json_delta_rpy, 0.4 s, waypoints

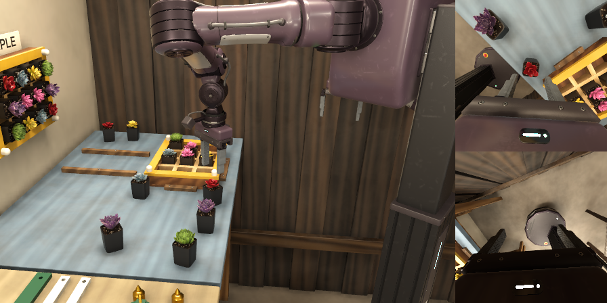R 275 -304 973, 0 0 -100, -93 -36 0, 110. L 391 217 922, 0 0 -100, 99 -17 0, 57. Base. Camera -309 984 1411, 59 -70 -40, -76 -65 2

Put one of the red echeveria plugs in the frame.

{"right": {"position": {"x": 1.7, "y": 0.3, "z": -0.3}, "rotation": {"roll": 0.0, "pitch": 0.1, "yaw": 0.0}}, "left": {"position": {"x": 0.2, "y": 0.5, "z": -64.9}, "rotation": {"roll": -0.1, "pitch": 0.3, "yaw": -1.8}}, "base": {"forward": -0.4, "left": -0.3, "turn_left": 0.0}}
